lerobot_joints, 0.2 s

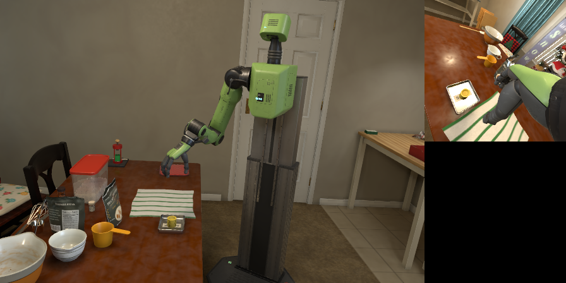R joints -9 20 127 -85 35, 412 -268 220, 0 0 -100, 90 -43 0, 78, tips 15 0 124, 21 93 125, 4 93 125, -13 94 121. Torso joints 854. Base. Camera 1545 526 773, -84 -46 -28, -50 87 6
{"j1.pos": -9.2, "j2.pos": 20.3, "j3.pos": 127.0, "j4.pos": -85.2, "j5.pos": 34.9, "grip.pos": 81, "thumb_x.pos": 15.1, "thumb_y.pos": 0.2, "thumb_z.pos": 124.3, "index_x.pos": 21.0, "index_y.pos": 93.2, "index_z.pos": 125.3, "middle_x.pos": 3.7, "middle_y.pos": 93.2, "middle_z.pos": 125.0, "ring_x.pos": -12.7, "ring_y.pos": 93.9, "ring_z.pos": 121.3, "t1.pos": 853.5, "forward.pos": 0.0, "left.pos": 0.0, "turn_left.pos": 0.0}

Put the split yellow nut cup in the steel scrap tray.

{"j1.pos": -9.7, "j2.pos": 21.0, "j3.pos": 128.2, "j4.pos": -86.3, "j5.pos": 36.3, "grip.pos": 81, "thumb_x.pos": 15.1, "thumb_y.pos": 0.7, "thumb_z.pos": 124.3, "index_x.pos": 21.0, "index_y.pos": 92.9, "index_z.pos": 125.2, "middle_x.pos": 3.8, "middle_y.pos": 93.1, "middle_z.pos": 124.8, "ring_x.pos": -12.6, "ring_y.pos": 94.0, "ring_z.pos": 121.3, "t1.pos": 853.5, "forward.pos": -0.1, "left.pos": 0.0, "turn_left.pos": 0.0}
